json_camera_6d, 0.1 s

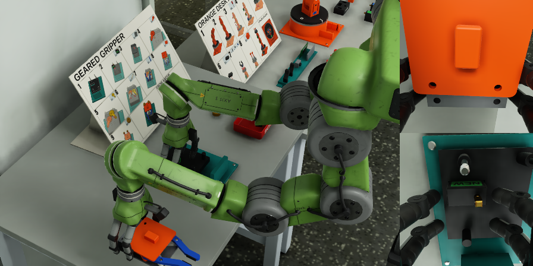R -55 76 1752, 1 72 69, 50 -60 63, 52, tips 18 -34 147, 18 34 147, -18 34 147, -18 -34 146. L -148 241 1473, 1 74 67, -50 59 -64, 89, tips 18 54 147, 18 -52 147, -18 -51 147, -18 54 147. Base. Camera 2130, 0 -74 -67
{"right": {"position": [-0.055, 0.076, 1.752], "rotation": [-0.867, -0.339, 0.367, 0.499, -0.600, 0.625], "gripper": 0.052, "thumb": [0.018, -0.034, 0.147], "index": [0.018, 0.034, 0.147], "middle": [-0.018, 0.034, 0.147], "ring": [-0.018, -0.034, 0.146]}, "left": {"position": [-0.148, 0.241, 1.473], "rotation": [0.865, 0.334, -0.374, -0.501, 0.586, -0.637], "gripper": 0.089, "thumb": [0.018, 0.054, 0.147], "index": [0.018, -0.052, 0.147], "middle": [-0.018, -0.051, 0.147], "ring": [-0.018, 0.054, 0.147]}, "base": [0.000, 0.000, 0.000]}

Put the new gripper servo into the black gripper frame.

{"right": {"position": [-0.055, 0.051, 1.729], "rotation": [-0.866, -0.334, 0.371, 0.499, -0.595, 0.630], "gripper": 0.053, "thumb": [0.018, -0.034, 0.147], "index": [0.018, 0.034, 0.147], "middle": [-0.018, 0.034, 0.147], "ring": [-0.018, -0.033, 0.147]}, "left": {"position": [-0.140, 0.214, 1.501], "rotation": [0.865, 0.333, -0.376, -0.502, 0.585, -0.637], "gripper": 0.074, "thumb": [0.018, 0.036, 0.147], "index": [0.018, -0.027, 0.145], "middle": [-0.018, -0.025, 0.146], "ring": [-0.018, 0.029, 0.146]}, "base": [0.000, 0.000, 0.000]}
